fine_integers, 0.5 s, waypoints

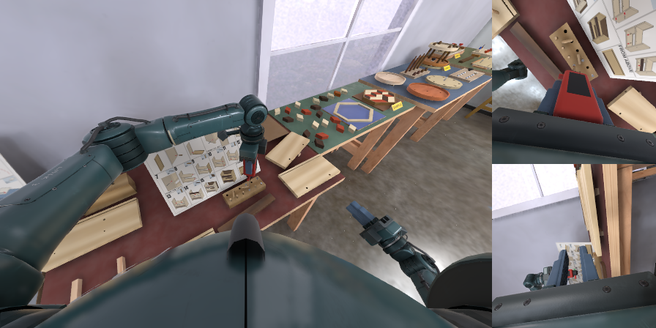R 375 -376 869, 86 50 1, 1 0 -100, 20. L 478 -17 974, 0 0 -100, 97 -25 0, 42. Base. Head 0 49. Camera 108 0 1403, 66 0 -75, 0 -100 0
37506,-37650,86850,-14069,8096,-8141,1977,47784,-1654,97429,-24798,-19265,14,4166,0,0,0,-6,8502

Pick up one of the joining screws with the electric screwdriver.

37498,-37652,86858,-14069,8094,-8142,1977,47743,-1560,96370,-24803,-19269,2,3170,0,2,-2,-12,8489
